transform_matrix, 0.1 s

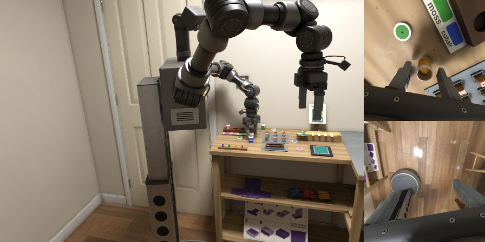R 440 -456 1334, 0 0 -100, 0 -100 0, 110. L 432 473 892, 0 0 -100, 88 48 0, 52. Base. Camera 117 -1307 1611, -7 94 -32, 100 5 -8
right matrix: 1.000 0.000 0.000 0.440 0.000 -1.000 0.000 -0.456 0.000 0.000 -1.000 1.334; gripper: 0.110
left matrix: -0.483 0.876 0.000 0.432 0.876 0.483 0.004 0.473 0.004 0.002 -1.000 0.892; gripper: 0.052
base: 0.000 0.000 0.000

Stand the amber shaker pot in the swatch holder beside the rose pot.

left matrix: -0.483 0.875 0.001 0.432 0.875 0.483 0.004 0.473 0.004 0.003 -1.000 0.892; gripper: 0.024
